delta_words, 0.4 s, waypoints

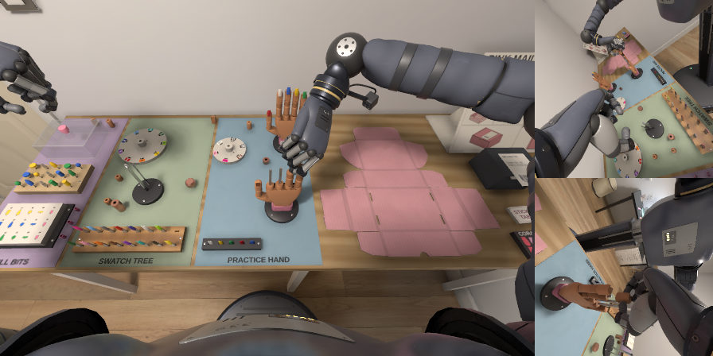R 44 375 294, -57 82 -1, 1 -1 -100, 5, tips 17 32 106, 18 62 108, 7 44 68, -10 41 60, -21 40 55. L -410 266 318, 0 100 0, -100 0 -9, 14, tips 17 -26 106, 17 -68 108, 7 -44 74, -10 -40 66, -21 -39 60. Base. Head 0 56. Camera 589, 0 83 56, 100 0 0

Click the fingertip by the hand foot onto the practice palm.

R down 6 near 1 tipaway 1 close 3t501503499i501497499m500500500r500500500l501500500 L right 0 open 1t500500500i500500500m500500500r500500500l500500500
